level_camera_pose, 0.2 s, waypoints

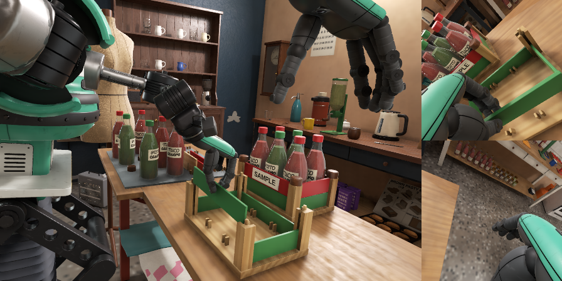R 141 9 338, -1 100 1, 99 1 10, 96, tips 15 -12 123, 21 106 124, 4 106 125, -13 107 122, -28 104 102. L 28 227 578, -3 99 10, -86 3 -51, 2, tips 15 -38 124, 24 -54 125, 7 -55 125, -10 -43 56, -22 -42 51. Base. Camera 368, 1 21 98, 100 -6 0
R535502334499600501599501510096t500500500i500500500m500500500r500500500l500500500 L507557394497599510414503449002t500500500i500500500m500500500r500500500l500500500 B500500500

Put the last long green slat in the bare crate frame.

L507558394497599510414503449000t502489496i499505498m499504498
